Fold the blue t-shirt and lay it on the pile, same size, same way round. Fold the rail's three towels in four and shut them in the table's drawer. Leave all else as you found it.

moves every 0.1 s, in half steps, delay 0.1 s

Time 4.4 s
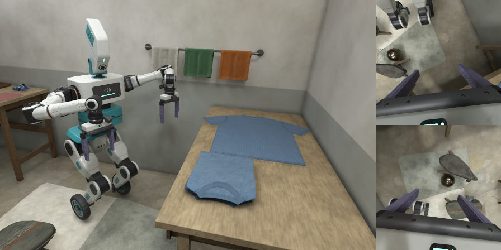C522 R396649509500600500439500421128e323599513 L475640613500600500561500579128e465575687

hold
R500494494496502498500 L506496498498500496500
R501488486490506493500 L514490497494498492500
R501480480487508491500 L522484495491496485500
R500476474483510491500 L528482496489496483500
R500474470481512489500 L530480494489496481500
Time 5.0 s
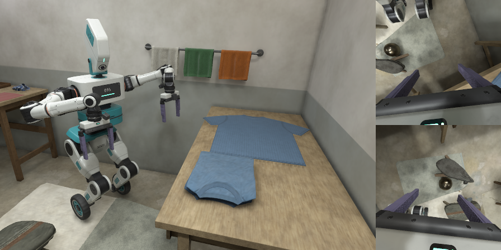C522 R397646506505600492435497424128e321598513 L479638612508600495559499580128e465574689

R502472470479512487500 L532478494489496479500
R500470466477512487500 L535474492487496477500
R500466464475514486500 L538472494485496475500
R500464462475514486500 L541472492485496475500
R500462462475514484500 L541470492485494475500
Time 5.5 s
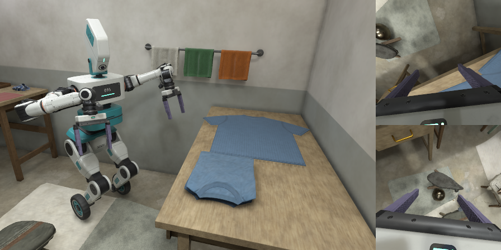C522 R397637497514594469425490434128e315596513 L489631611529594484556496583128e464573695

R498462460473516484500 L543468493484494473500
R498460460471516484500 L543468493484494471500
R498458460471516484500 L545466493484496471500
R499458458471518484500 L545466493484496473500e495496518
R498458460471516484500 L543466493484494473500
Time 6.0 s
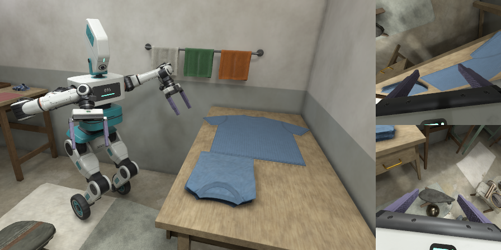C522 R396625484521577440413487452128e311594514 L502621608555578472550496587128e463572702

R498458460471516484500 L543464493484494471500
R496458460471516482500 L542464495484494471500
R496458462473516484500 L540466494484494473500
R496458464473516484500 L538466494485496475500
R496460466473514484500 L536466494485496475500
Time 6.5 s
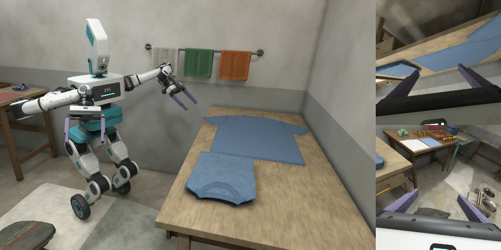C522 R395614474521558421406489467128e310594514 L512612606573559466545497589128e462573705

R496462468475514486500 L534468496485494475500
R496464468477514487500 L532470496487496477500
R498466472479512489500 L530474496489496479500
R495468476481510489500 L526474498489496479500
R495472478483510491500 L524476497489496481500
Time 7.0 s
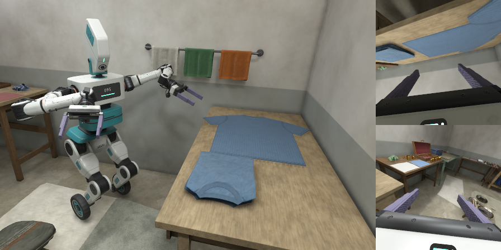C522 R395604466516536408402496481128e311595514 L521604605585537463540499592128e463576705

R495478480485510491500 L522480497491498485500
R499484486488506493500 L514486499495498490500
L506494500
hold
hold
R502502502 L500500502
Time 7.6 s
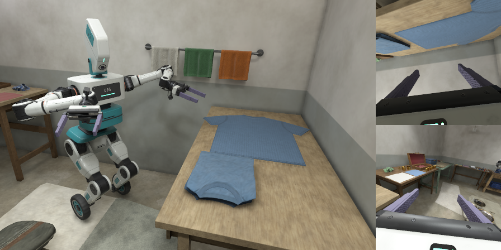C522 R394600462513526404401500487128e313596514 L525600605589526463538500592128e464578705

R510506505502496502500 L505500516500492500500
R521512509506490502500 L512500533500484500500
R529516512508486504500 L515500543500480500500e498494500
R535518516508484504500 L517498551500476502500e496488500
R537520520508484504500 L514498559500472502500
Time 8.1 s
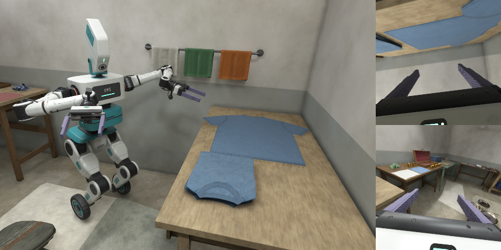C522 R399603464519530407402498479128e313596514 L528600613593526474527500596128e464577705

R539524522510482505500 L512500565500470502500
R540524526510480507500 L510500569500468500500
R540526528510478507500 L506498572498466500500
R542528533512478507500 L500498574500466502500
R542528535512478505500 L495498578500464502500
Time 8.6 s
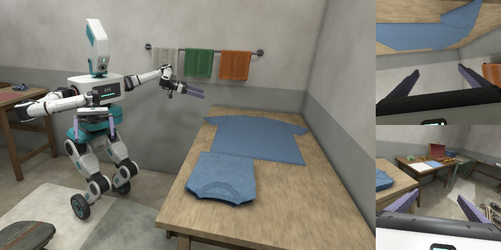C522 R410609471534540415408496461128e315596513 L530599631596527502497501600128e463576705

R542526539512478505500 L491498580500462502500
R540526540512476507500 L483500577500462502500e496484494
R538526542512476507500 L477500575500464502500e492474494
R533526544512478507500 L474500573500464502500e490472493
R531526546512478507500 L470500568500464502500e492476494
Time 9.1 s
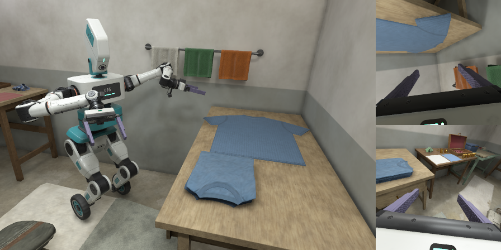C522 R421617483548551429419496442128e316597513 L526599653589529535464501593128e462573704

R529524544512478507500 L466500564500466502500e487464491
R526522542510480505500 L464500558500468502500e475442484
R522522541510482505500 L463498554500470502500e469434480
R520520541510482505500 L463498548500470502500e469440478
R518514537508484504500 L463498542500472502500e471452478
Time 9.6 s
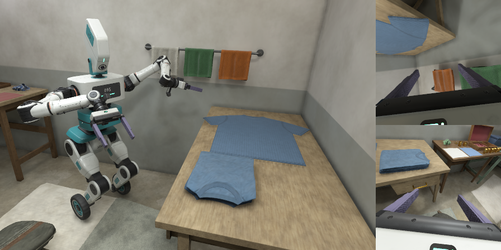C522 R428623494557560444431498427128e318597513 L516599669574530560437501578128e457560701

R514514533508486504500e504494500 L466498536500476502500e475462482
R510510527506488504500 L470500528500482502500e481470487
R505504516 L483500515500490500500e488484491
R502502504502498500500
R500500500 L500500500
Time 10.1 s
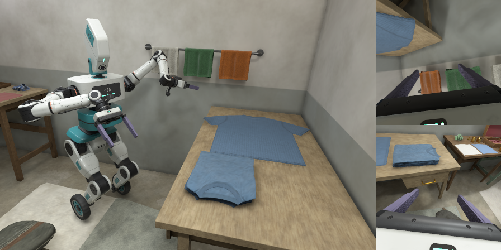C522 R431626501561564453439500421128e319597513 L509599677563530571425501566128e451551697

hold
hold
B505500502
B515500505
B526500509
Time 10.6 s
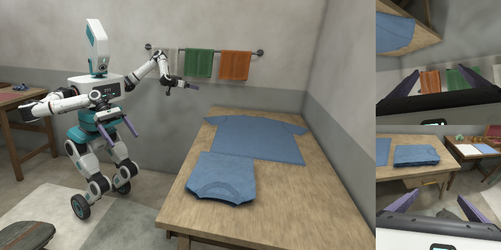C522 R432625501561564454439500420128e319597513 L510598677563530571425501566128e451551697

B535500513
B543501516
B551501519
B557501521
R504502500 B562501522
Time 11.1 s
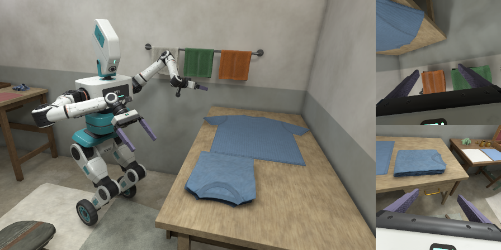C522 R460626493564564457444500417128e343597500 L527598673559530575421501562128e465551690

B565502523
B566502525
B565502525
B564501524
B561501522
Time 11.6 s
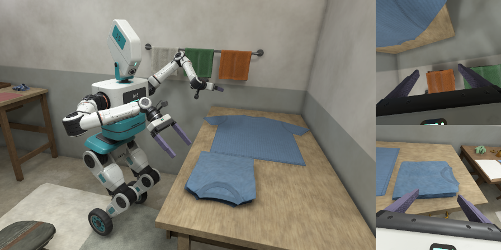C522 R508626483568564464453500412128e395597476 L556599668551530581415500553128e495551679

B556501520
B549501518
R496498500 B541501515
B532500512
B523500509
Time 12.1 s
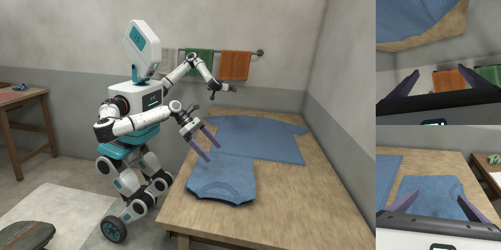C522 R537626479569565468458500409128e423597466 L574599667546530584412500548128e511551674

B513500505
L498500500498500500500
hold
L498498500500500500500
hold
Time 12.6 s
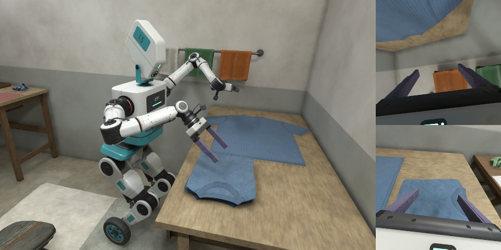C522 R542626478570564469460500409128e431597464 L577598667545531584412501547128e516551673

hold
hold
R499498512500500502497 L504508502498506504497
R501496524502498504493 L508518504496512508493
R500494532502498506500 L510524507495516512500
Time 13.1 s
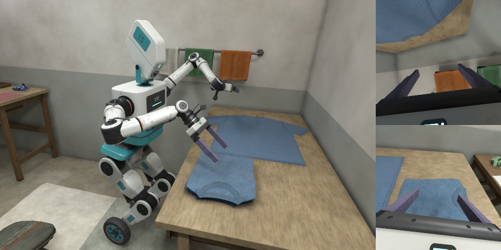C522 R542626480569565470460500408125e431597464 L578600667546533582413499549128e515551674

R500496532502498506495 L508526506495518514488
R502498536502496506500 L508528504493518514500
R502500540502496506495 L506532504493520514495
R501502544504496508500 L504536504493522516500
R501502546504496508494 L502538502491524517494e489538557
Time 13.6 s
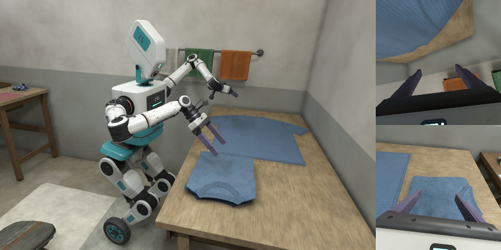C522 R543625490566570473463499407111e437595466 L580608669555544571424492564111e513554684

R501502548504496508500 L500538500491526519500e490554566
R501506550504496508494 L496540500491526519493e488560563
R501508552503496510500 L490540497491526519500e484564559
R499510552503496510493 L486540497491526519494e483570555
R501510554504496508500 L482540497491528519500e479572551
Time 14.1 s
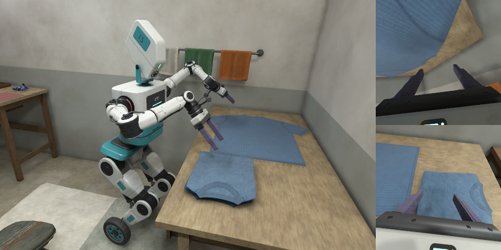C522 R543627504561576478466499406092e446592470 L578619668561560552444486582092e509568701

R501512554502496508494 L478540495491528519494e475572549
R501514554501496510500 L472540494491528519500e471572542
R501516554503496510493 L468540494493528520493e472572534
R501516554503496510500 L464536494491528519500e466570532
R499518552503496510494 L462534496491526521494e464564530
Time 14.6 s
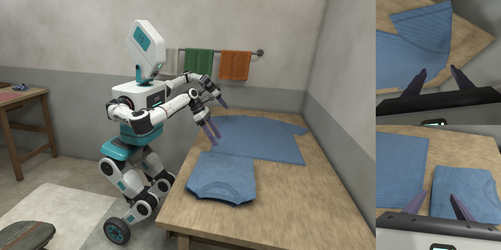C522 R543630519554582482470499405079e456591476 L571630667559575530472485595079e502589714

R499518552504496508500 L458532495491526519500e467562522
R501520550504496508495 L456530495493526520495e465558520
R501520548504496508500 L454526497493524518500e463550518
R499520546504496508495 L452526499493524518495
R499520544504496508500 L452522499493522518500
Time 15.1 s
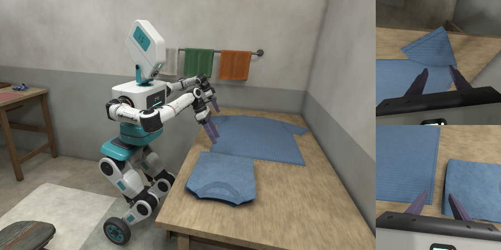C522 R543636533548587486473499404063e465591483 L559638666549586509498490600063e491605720

R501520542504496506496 L454516499493520516496
R500522538502496506500 L456516501493520516500
R500520536502498506497 L458514503495518514497
R500518530502498506500 L462512504495514512500
R500518526502498504500 L468510502495512512500e476508505
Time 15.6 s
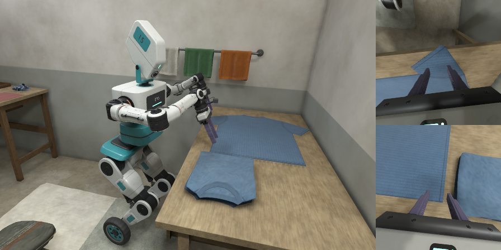C522 R543641544542590489476500403056e472593490 L546642666537593495518498598056e482616722

R499512514 L482506501498508508500
R500504504 L494502502
hold
hold
R500510500 L502510502
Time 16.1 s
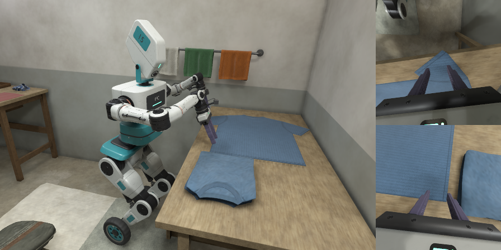C522 R543643547541591490477500403056e473594492 L543643667533594492523500597056e479617722

R502524502 L502524502
R502532502 L502532504
R502534500 L504534506
R502532500 L502534504
R502528502 L502528502500500498500
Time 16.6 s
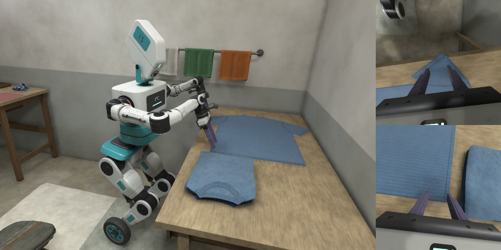C522 R543650547541591490477500403056e473597492 L544651668533594492523500597056e476619723

R500516502 L502516502
hold
hold
R500504498500500502500 L500504502
R500508498 L500508502
R500512500 L500510500
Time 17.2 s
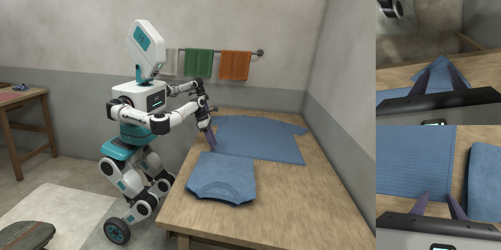C522 R543654547541591490477500403056e474599492 L544654668534594492523500597056e473621723

R502510500 L498510500e500506496
hold
R500502500
hold
hold
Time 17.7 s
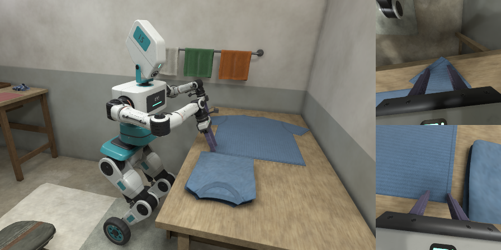C522 R544656547541591490477500403056e474600492 L544656668534594492523500597056e472622723

R500504500 L502504500
R500506500 L500506500
hold
hold
R500506502502500502490 L500506498502500502490
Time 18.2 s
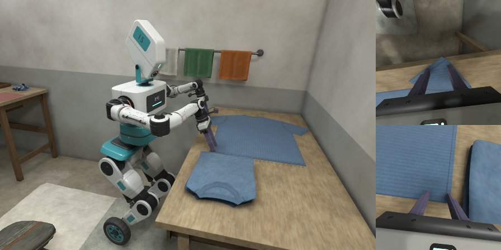C522 R544656547541591490477500403056e474600492 L544656668534594492523500597056e472622723

R502506506502500502490 L500506498502500502490
R502506508500500500490 L500504498500500502490
R501506510
R502506508500498500490
R502506508502498502490 L500506500502500500490
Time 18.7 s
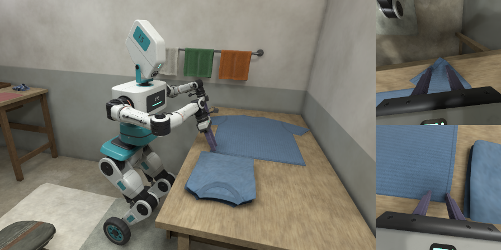C522 R544656548541591490477500403046e474600493 L544656668533594492523500597046e473621723

R501506510502500502490 L500504498500500500490
R501506510 L498504498500500500490
R501506510500500500490 L500506500500500500490
R502506508500500500490 L500506500502500502490
R502506508502500500490 L498506500502500502490
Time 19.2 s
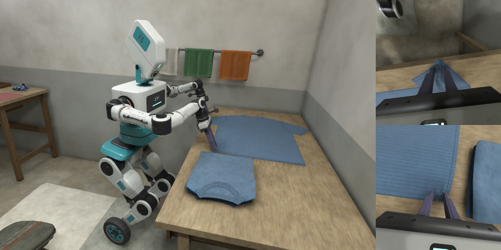C522 R544656550541591490477500403031e475600494 L544656667534594492523500597026e472621723

R502506508502500500490 L498506500500500502492
R502506508500500502490 L498506500500500500492
R501506510500500502492
R502506506500500500494 L500506500500500502495
hold
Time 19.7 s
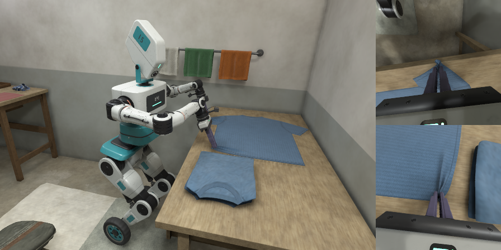C522 R545656552541591490477500403004e476600496 L544656667534594492523500597005e473621723

hold
hold
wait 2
R498496502 L496494502502500504500
R496486502 L494484502502500506500
R492480502 L492480504502500506500
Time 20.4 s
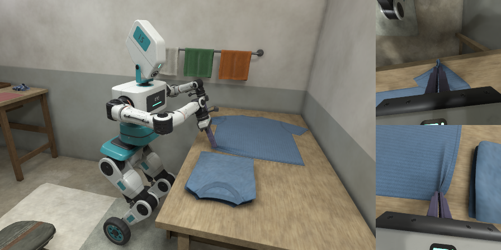C522 R544655552541591490477500403004e476599496 L543655667532594492523500597004e473620723

R486482503 L486480505504500508500
R476486505502500502500 L478482505503500514500
R467490508502500504500 L468486506505500518500e516474503
R455492509500500506500 L455488511505500520500e508474502
R447492513500500506500 L447488513505500522500e502478504
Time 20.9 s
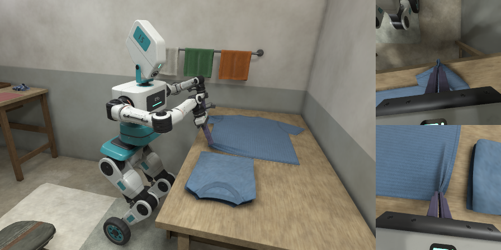C522 R538651554539592491477500403004e475597494 L537650668520598496524500597004e478616723

R445494513502500506500 L447490513505500522500e500482504
R447496511 L449492513505500520500e496482504
R453498511502500504500 L453494511505500518500e494480504
R459498512502500506500 L457496509505500518500e496480504
R461500510 L461498510505500518500e500482502
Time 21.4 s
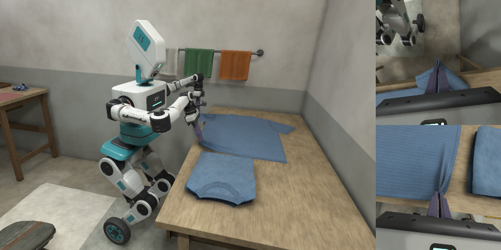C522 R523649557535593492477500403004e474596492 L522647672500600500524500597004e476609724

R463500508500500506500 L463498510505500518500e498484504
R465498508502500506500 L463496508505500516500e500486502
R465500508502500506500 L465498508505500516500e496478504
R468500506 L467500508503500518500e494472504
R472500506500500504500 L472498506503498516500e496474504
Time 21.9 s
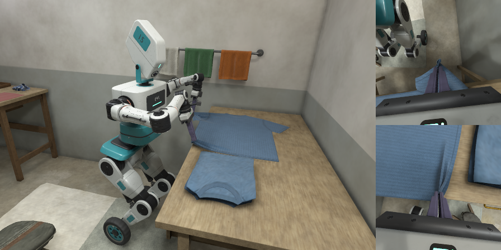C522 R513649559531595493477500403004e474596492 L512647675483599504524500597004e475604725

R484500505500500504500 L484498503
L496500502502500504500
hold
hold
hold
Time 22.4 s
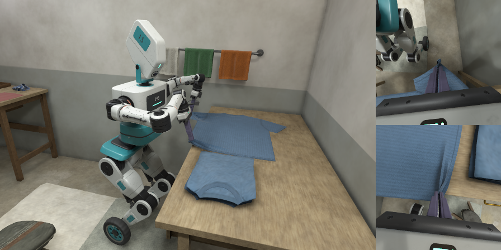C522 R511649560529595493477500403004e474596493 L510647675479598505523500597004e476602725

hold
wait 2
R502494500502500504500e498500500 L508478498500500496500e502484500
R506488498504500506500e498500500 L518458497498500496500e510466499
R508486496502500508500e498500498 L522452493498500496500e518460495
R510488497501500510500e502494504 L529454492e522462493
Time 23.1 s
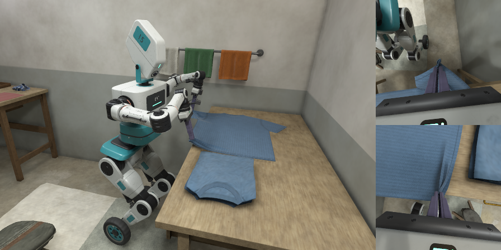C522 R512647560525597494477500403004e474595493 L513639674482598504523500597004e478596725

R512488499502500508500e502486504 L533458492500500496500e525466491
R512488499502500508500e500480502 L537460492498500496500e525468489
R514488497502500508500e500478504 L539462490498500494500e525470489
R516490495504500508500e500482504 L541466490e527472488
R516492495504500508500e502488504 L541472490e529474486
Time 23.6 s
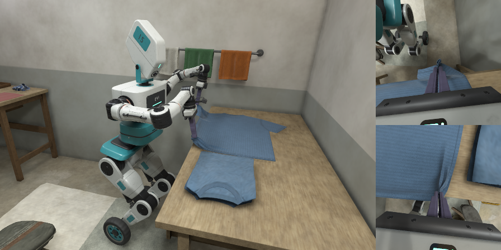C522 R516644559518598496477500403004e474592494 L522629672485599504523500597004e484589722

R514492495502500506500 L539478490500498500500e525470485
R514492497502500506500 L539480490500496500500e515456485
R520490495502500508500 L549478487500496500500e510420473
R526490494501500510500 L561474484500496500500e509394456
R531490492501500510500 L571474482500494500500e521404445
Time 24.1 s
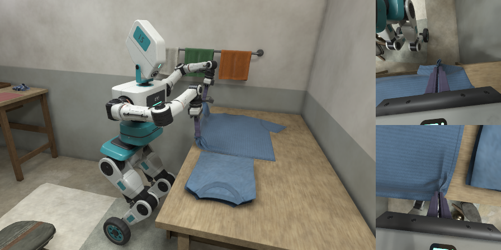C522 R521642558510599498477500403004e475590496 L534623669484599504520500598004e490576717

R532492494503500510500 L577478481500494500500
R530494494503500510500e511490521 L575484482500494500500
R529496492501500510500e509482521 L573490482500494500500
R528498494502500508500e509486521 L569500484500494500500
R526502496502500508500e511494523 L565510486500496500500
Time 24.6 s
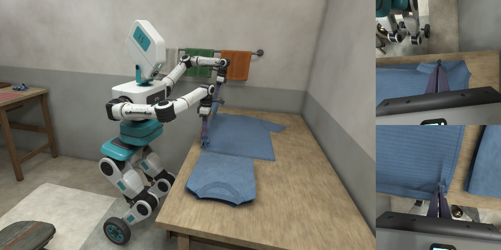C522 R529640556499600500477500403004e479587501 L555618664482598503515500599004e500557700

R524508493502500508500e511502523 L563520486500494502500e549506457
R522510495502500508500 L563526486500494502500
R522514495502500508500 L561534486500494500500
R520516495502500508500 L559538487500494500500
R518514495502500508500 L555540489500494500500
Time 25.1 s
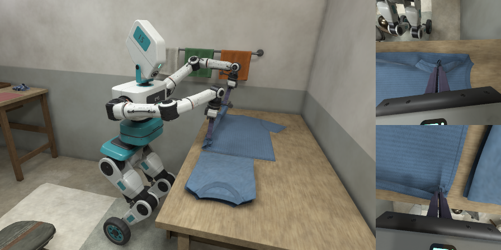C522 R535642554491600502477500403004e482588508 L572625660480598502510500600004e514558687

R516514495502500506500 L549540489500494500500
R514514497502500506500 L543540491
R512514497502500506500 L539540490500496500500
R510514499502500506500 L537540492
R510514497502500506500 L535540492
